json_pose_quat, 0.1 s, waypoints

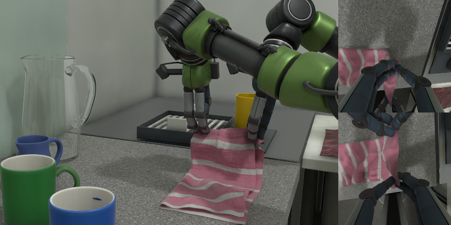R 414 -68 103, 19 -8 -98, -6 -100 7, 0, tips 0 -6 147, 12 7 148, -12 7 148. L 524 -79 104, -5 -18 -98, -4 -98 18, 0, tips 0 8 147, 12 -5 148, -12 -4 148. Base. Camera 290 815 323, 32 -93 -21, -94 -33 3
{"right": {"position": [0.414, -0.068, 0.103], "rotation": [0.037, 0.994, -0.028, 0.097], "gripper": 0.000, "thumb": [0.000, -0.006, 0.147], "index": [0.012, 0.007, 0.148], "middle": [-0.012, 0.007, 0.148]}, "left": {"position": [0.524, -0.079, 0.104], "rotation": [0.089, 0.996, -0.022, -0.025], "gripper": 0.000, "thumb": [0.000, 0.008, 0.147], "index": [0.012, -0.005, 0.148], "middle": [-0.012, -0.004, 0.148]}, "base": [0.000, 0.000, 0.000]}

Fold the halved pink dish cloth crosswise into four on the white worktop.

{"right": {"position": [0.415, -0.060, 0.104], "thumb": [0.000, 0.002, 0.143], "index": [0.012, 0.000, 0.145], "middle": [-0.012, 0.000, 0.145]}, "left": {"position": [0.525, -0.072, 0.104], "thumb": [0.000, -0.001, 0.143], "index": [0.012, 0.002, 0.145], "middle": [-0.012, 0.003, 0.145]}}
